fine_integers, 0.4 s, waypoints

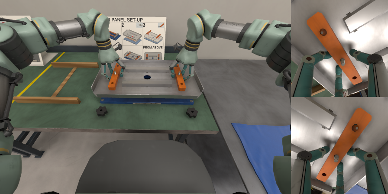R 586 -187 927, 1 6 -100, -1 -100 -6, 47, tips 0 -38 147, 24 16 145, -24 16 145. L 593 171 927, -1 -5 -100, -2 -100 5, 49, tips 0 38 147, 24 -17 145, -24 -17 145. Base. Head 0 48. Camera 105 0 1295, 66 0 -75, 0 -100 0
58561,-18650,92710,-30805,235,-119,4720,0,-3763,14711,2360,1614,14504,-2362,1608,14477,59261,17064,92716,30896,-362,-74,4864,0,3776,14677,2419,-1693,14517,-2421,-1716,14533,0,0,0,17,8390

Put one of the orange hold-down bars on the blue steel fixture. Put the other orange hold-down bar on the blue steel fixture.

58615,-18689,95329,-31038,303,-100,6476,0,-3754,14611,3658,1934,14753,-3726,1950,14735,59322,17068,95340,31126,-303,-35,6388,0,3765,14678,3638,-1905,14710,-3642,-1921,14728,0,-5,4,15,8386
